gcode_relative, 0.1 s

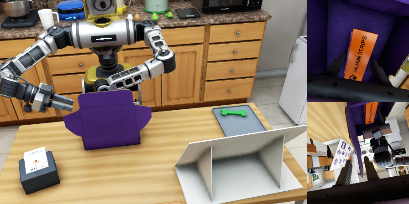R 526 -132 240, -1 88 -47, -100 -1 0, 30. L 436 1 38, 0 7 -100, -100 0 0, 64. Base. Camera 1408 75 840, -81 10 -57, 13 99 -3

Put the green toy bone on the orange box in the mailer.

T2 G91 G1 X-1.0 Y1.1 Z16.5
